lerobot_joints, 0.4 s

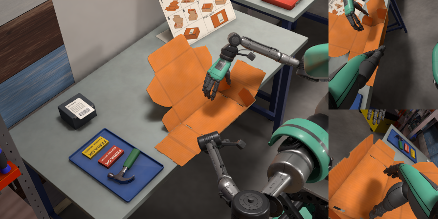R joints 70 17 -42 71 77 -90 -53, 573 -30 891, 0 -2 -100, -3 100 -2, 96, tips 15 -13 123, 21 106 124, 4 107 125, -13 107 121, -28 105 102. L joints 59 108 -57 140 104 -46 -22, 345 268 893, -5 6 -100, -63 78 8, 30, tips 60 -101 76, 26 -138 103, 4 -153 103, -17 -141 101, -39 -120 88. Torso joints 200. Base. Camera -291 1026 2140, 54 -46 -70, -70 -72 -6
{"right_j1.pos": 69.8, "right_j2.pos": 16.6, "right_j3.pos": -41.9, "right_j4.pos": 71.4, "right_j5.pos": 77.2, "right_j6.pos": -90.4, "right_j7.pos": -52.6, "right_grip.pos": 100, "right_thumb_x.pos": 14.9, "right_thumb_y.pos": -12.5, "right_thumb_z.pos": 122.9, "right_index_x.pos": 20.8, "right_index_y.pos": 105.6, "right_index_z.pos": 124.0, "right_middle_x.pos": 3.7, "right_middle_y.pos": 106.7, "right_middle_z.pos": 125.1, "right_ring_x.pos": -12.5, "right_ring_y.pos": 107.0, "right_ring_z.pos": 121.4, "right_little_x.pos": -27.8, "right_little_y.pos": 104.5, "right_little_z.pos": 102.1, "left_j1.pos": 59.2, "left_j2.pos": 107.6, "left_j3.pos": -57.3, "left_j4.pos": 139.7, "left_j5.pos": 103.9, "left_j6.pos": -45.8, "left_j7.pos": -21.8, "left_grip.pos": 31, "left_thumb_x.pos": 60.4, "left_thumb_y.pos": -101.0, "left_thumb_z.pos": 75.9, "left_index_x.pos": 26.4, "left_index_y.pos": -138.4, "left_index_z.pos": 102.9, "left_middle_x.pos": 3.8, "left_middle_y.pos": -152.8, "left_middle_z.pos": 103.2, "left_ring_x.pos": -17.4, "left_ring_y.pos": -141.4, "left_ring_z.pos": 101.0, "left_little_x.pos": -39.1, "left_little_y.pos": -120.4, "left_little_z.pos": 88.5, "t1.pos": 200.5, "forward.pos": 0.0, "left.pos": 0.0, "turn_left.pos": 0.0}

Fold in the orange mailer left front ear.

{"right_j1.pos": 64.9, "right_j2.pos": 16.6, "right_j3.pos": -43.2, "right_j4.pos": 70.5, "right_j5.pos": 75.0, "right_j6.pos": -85.6, "right_j7.pos": -55.4, "right_grip.pos": 100, "right_thumb_x.pos": 14.7, "right_thumb_y.pos": -11.8, "right_thumb_z.pos": 122.8, "right_index_x.pos": 20.7, "right_index_y.pos": 105.4, "right_index_z.pos": 124.1, "right_middle_x.pos": 3.8, "right_middle_y.pos": 107.0, "right_middle_z.pos": 125.2, "right_ring_x.pos": -12.6, "right_ring_y.pos": 106.8, "right_ring_z.pos": 121.5, "right_little_x.pos": -27.8, "right_little_y.pos": 104.5, "right_little_z.pos": 102.2, "left_j1.pos": 57.4, "left_j2.pos": 108.1, "left_j3.pos": -60.1, "left_j4.pos": 139.6, "left_j5.pos": 101.6, "left_j6.pos": -41.9, "left_j7.pos": -22.3, "left_grip.pos": 29, "left_thumb_x.pos": 55.8, "left_thumb_y.pos": -103.5, "left_thumb_z.pos": 74.4, "left_index_x.pos": 26.6, "left_index_y.pos": -141.9, "left_index_z.pos": 98.5, "left_middle_x.pos": 4.8, "left_middle_y.pos": -154.6, "left_middle_z.pos": 100.4, "left_ring_x.pos": -17.8, "left_ring_y.pos": -144.9, "left_ring_z.pos": 97.8, "left_little_x.pos": -39.7, "left_little_y.pos": -122.4, "left_little_z.pos": 86.0, "t1.pos": 200.4, "forward.pos": 0.1, "left.pos": 0.1, "turn_left.pos": 0.0}
